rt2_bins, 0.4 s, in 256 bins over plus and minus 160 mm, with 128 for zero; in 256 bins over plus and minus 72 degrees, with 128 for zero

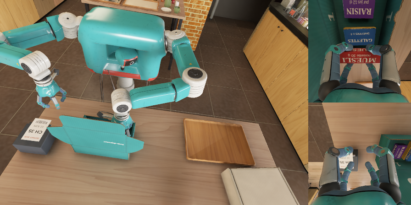R 402 -241 1026, -1 -1 -100, 70 71 -1, 46, tips 0 -29 123, 30 0 123, 0 30 123, -29 0 123. L 469 73 968, -1 -1 -100, -72 -70 1, 46, tips 0 29 123, 29 0 123, 0 -30 123, -31 0 123. Base. Camera 857 166 1636, -66 5 -75, -8 99 13

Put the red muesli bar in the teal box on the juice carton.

0 128 128 128 128 128 128 163 128 128 128 128 128 128 128 128 128 128 128 128 127 62 115 128 128 128 193 128 128 128 128 128 128 128 128 128 128 128 128 128 128 128
